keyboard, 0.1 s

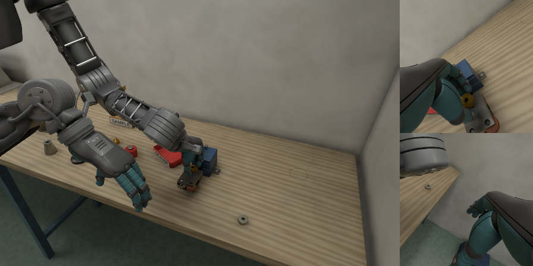R -164 397 383, 0 100 0, 92 0 -40, 96, tips 15 -12 123, 21 106 124, 4 106 125, -13 107 122. L -25 517 584, 1 100 -1, -42 0 -91, 32, tips 15 -24 124, 24 -70 125, 6 -70 125, -10 -41 66. Base. Camera 597, 0 56 83, 100 1 0

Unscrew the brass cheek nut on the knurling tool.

L> a1 r1 e12
